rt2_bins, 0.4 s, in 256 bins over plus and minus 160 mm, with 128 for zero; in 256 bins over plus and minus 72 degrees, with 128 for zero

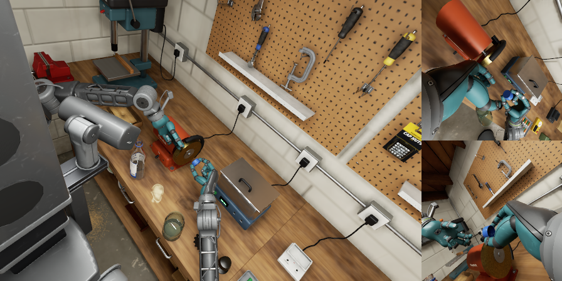R 546 -89 248, 28 96 -7, 85 -21 49, 14, tips 15 26 124, 15 66 125, 6 45 63, -10 42 56. L 538 3 290, -12 -92 -37, -52 -26 82, 46, tips 15 -17 124, 24 -77 126, 6 -77 125, -10 -40 66. Base. Camera -29 -335 1002, 67 26 -70, 56 -79 24

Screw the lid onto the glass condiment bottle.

0 119 127 133 137 128 128 255 127 128 128 128 128 128 128 128 128 127 129 127 128 105 120 126 128 128 133 128 128 128 128 128 128 128 128 128 128 128 128 128 128 128
